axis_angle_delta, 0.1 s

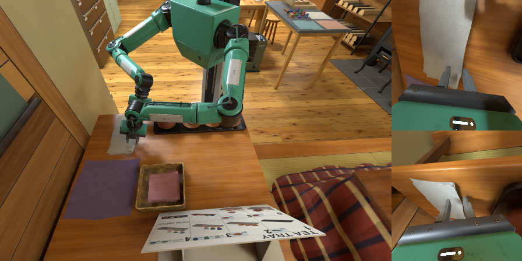R 587 51 28, 51 17 -84, -72 62 -31, 30. L 687 166 25, 22 -20 -95, -72 62 -30, 30. Base. Camera 837 745 725, -46 -45 -76, -72 69 2

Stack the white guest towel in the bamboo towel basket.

right position: -0.4 0.3 0.3; rotation: -0.49 -0.87 -0.09 0.1
left position: -0.4 0.3 0.3
base: 0.0 0.0 0.0
